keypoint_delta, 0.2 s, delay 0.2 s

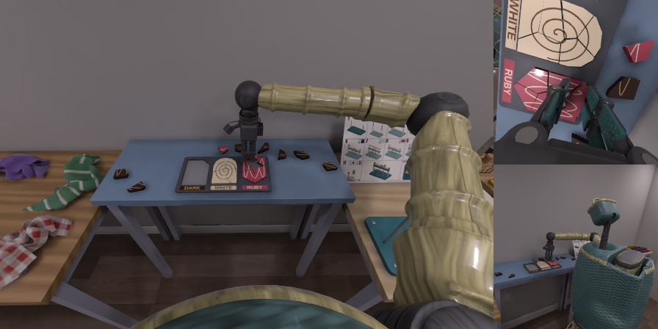R 5 507 588, -1 100 -1, -1 1 100, 32. Head -16 44. Camera 566, 0 69 72, 100 0 0

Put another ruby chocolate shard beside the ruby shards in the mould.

R498500499500501505500501496
